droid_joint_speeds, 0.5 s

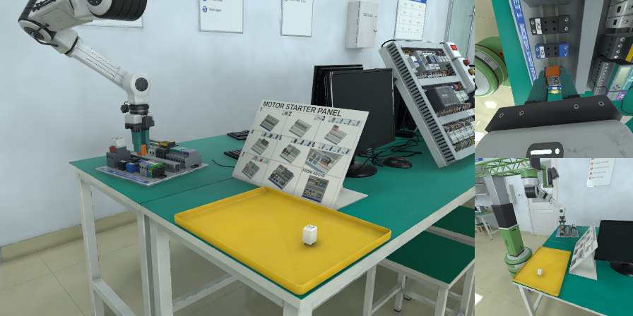R joints -105 88 126 104 -78 -56 68, 527 323 102, 0 0 -100, 95 32 0, 27. Torso joints 505. Base. Camera -68 -880 418, 63 73 -26, 75 -66 0

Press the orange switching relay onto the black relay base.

[-0.08, -0.06, 0.01, -0.42, -0.24, 0.08, 0.74, 0.99, 0.002, 0.000, 0.000, 0.000]
